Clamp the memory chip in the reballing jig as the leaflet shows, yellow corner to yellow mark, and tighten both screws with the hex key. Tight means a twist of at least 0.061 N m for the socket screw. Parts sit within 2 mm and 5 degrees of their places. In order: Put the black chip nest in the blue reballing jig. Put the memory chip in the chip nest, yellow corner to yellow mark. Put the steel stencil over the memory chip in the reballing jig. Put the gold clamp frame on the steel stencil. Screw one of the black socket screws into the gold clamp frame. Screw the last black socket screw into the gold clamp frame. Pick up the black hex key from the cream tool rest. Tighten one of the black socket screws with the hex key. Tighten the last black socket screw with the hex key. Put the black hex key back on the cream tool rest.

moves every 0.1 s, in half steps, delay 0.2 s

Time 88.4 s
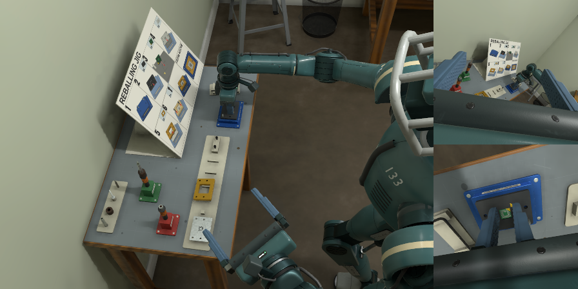C557 R486804488500600500484500401021e561752482 L488698340447508584579470553110e533767281

R492462466496514499540
R485472434490528500540
R477488409487536501536
R475498395487542498500e475518466
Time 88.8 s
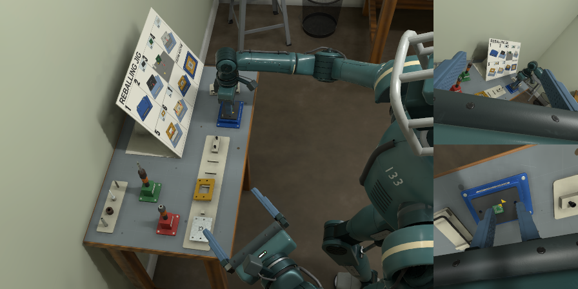C557 R484797481500600496473496404040e559752481 L488698340447508584579470553110e533767281

R474500390485546497500
R474498390485546497500
R475500388483546496500
R474500390485546494500
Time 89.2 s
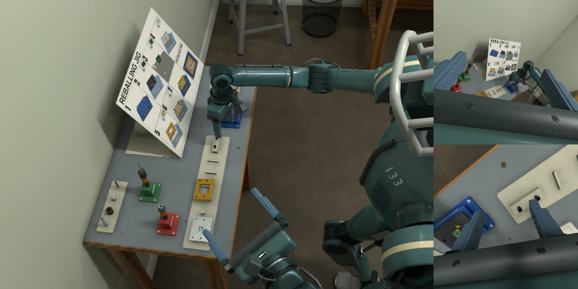C557 R479797457498599486443488419067e553757472 L488698340447508584579470553110e533767281

R472500389484546491500
R474500390484544491500
R475500391484544491500
R475500388482546490500
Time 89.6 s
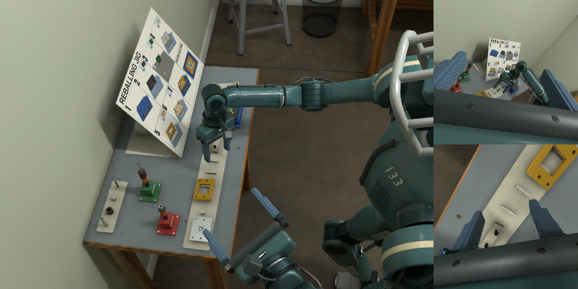C557 R474797435497597477420484442067e548760462 L488698340447508584579470553110e533767281

R474500390483544489500
R474500390482544488500
R472498391483544486500
R472498391483542486500
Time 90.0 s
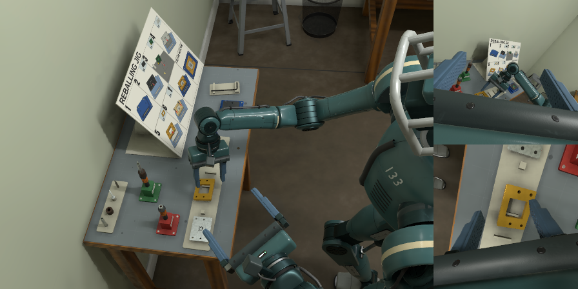C557 R468797411495594467405486474067e542763447 L488698340447508584579470553110e533767281

R475500395483540486500
R478502405485536487500
R484508435490524490500
R490514464495512494500
